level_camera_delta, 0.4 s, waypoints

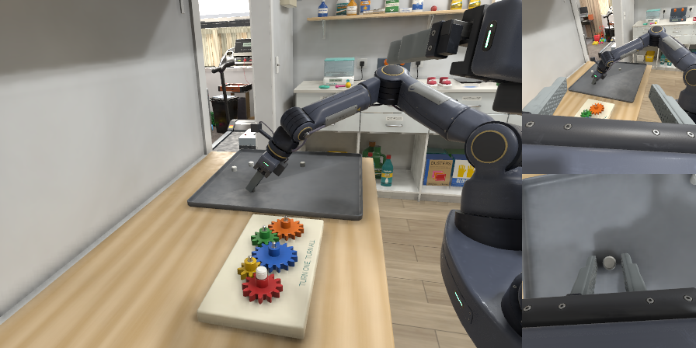R -38 397 938, -55 81 20, 34 0 94, 32. L 188 32 361, -16 13 98, 97 20 13, 110. Camera 424, -1 36 93, 100 4 0

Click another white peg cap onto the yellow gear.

R497505502500500500500 L500500500
